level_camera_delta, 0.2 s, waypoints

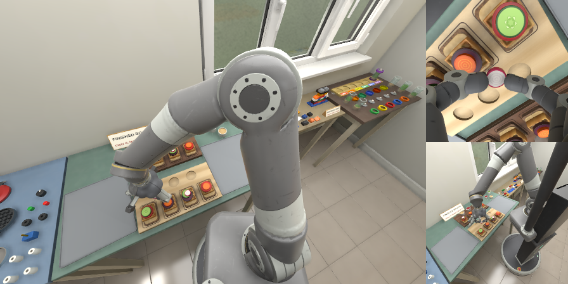R -245 669 231, -5 100 2, -94 -5 34, 18, tips 0 -23 158, 30 111 168, 0 19 160, -30 115 165. Base. Camera 778, 0 79 61, 100 0 0

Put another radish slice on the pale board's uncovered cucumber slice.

R474505465499491501485t500502499i500505496m500497499r500502498
